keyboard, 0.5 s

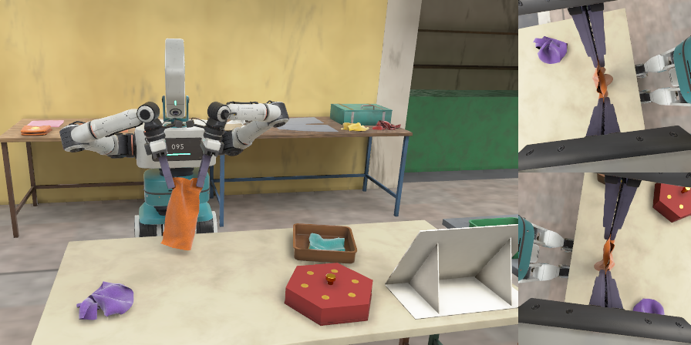R -288 536 1535, 26 97 2, 20 -3 -98, 2. L -189 536 1557, -24 97 -9, -22 3 97, 2. Base. Camera 1606, 1 30 95, 100 -4 0

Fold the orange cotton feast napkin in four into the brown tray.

R> a2 f1 w4 k1 j3 x2 L> f1 w5 j1
